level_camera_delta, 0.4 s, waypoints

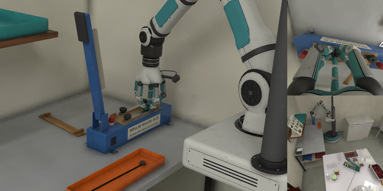R 46 599 1598, 0 100 0, -98 0 -18, 19, tips 0 -18 146, 17 -5 146, 10 14 146, -11 14 146, -18 -5 146. Base. Camera 1498, 2 33 94, 100 -5 0

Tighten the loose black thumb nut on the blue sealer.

R500499500500597500485t500509495i486504492m492491494r508490493l514502492 B500500500
